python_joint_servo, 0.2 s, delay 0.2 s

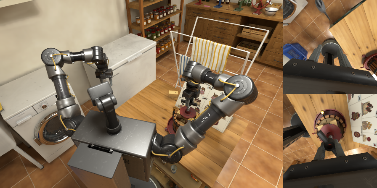R joints 152 40 -131 120 -72 41 -77, 420 -319 1094, 0 0 -100, 84 -55 0, 29. L joints 146 31 -127 109 -71 42 -6, 471 268 1102, 0 0 -100, 24 -97 0, 52. Torso joints 649. Base. Camera -311 -279 1825, 69 25 -68, 29 -96 -6
right.servo_j([2.657, 0.691, -2.279, 2.096, -1.265, 0.711, -1.343])
right.gripper.move(0.029)
left.servo_j([2.541, 0.533, -2.223, 1.901, -1.243, 0.735, -0.113])
left.gripper.move(0.052)
torso.move(0.649)
base.move(0.000, 0.000, 0.000)

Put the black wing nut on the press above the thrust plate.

right.servo_j([2.649, 0.696, -2.278, 2.104, -1.260, 0.698, -1.336])
right.gripper.move(0.000)
left.servo_j([2.542, 0.534, -2.223, 1.902, -1.243, 0.735, -0.112])
